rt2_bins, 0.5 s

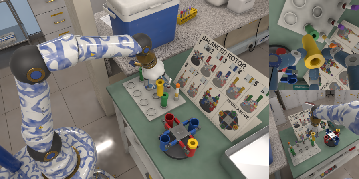R 523 -183 1089, 31 -12 -94, 86 -39 33, 32, tips 0 -24 147, 20 12 147, -21 12 146. Camera 8 -484 1741, 50 43 -76, 59 -81 -7

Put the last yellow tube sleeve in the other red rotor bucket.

0 78 64 140 131 138 92 225 128 128 128 128 128 128 127 128 128
